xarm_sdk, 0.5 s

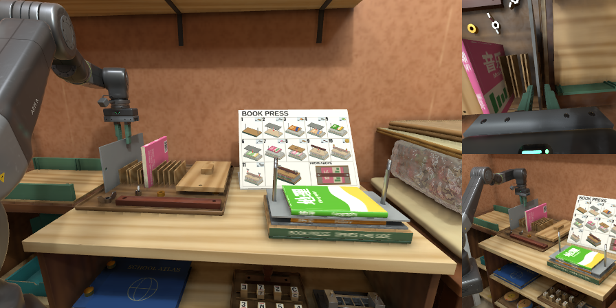R 597 472 954, 0 0 -100, -45 89 0, 22. Base. Camera 73 -326 1118, 83 51 -24, 52 -85 0
arm.set_servo_cartesian([597.5, 472.3, 953.7, -180.0, -0.1, -153.0])
arm.set_gripper_position(173)
base.move(0.0, 0.0, 0.0)

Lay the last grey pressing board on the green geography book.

arm.set_servo_cartesian([598.5, 472.5, 980.3, -180.0, -0.2, -153.0])
arm.set_gripper_position(0)
base.move(0.1, 0.0, 0.0)
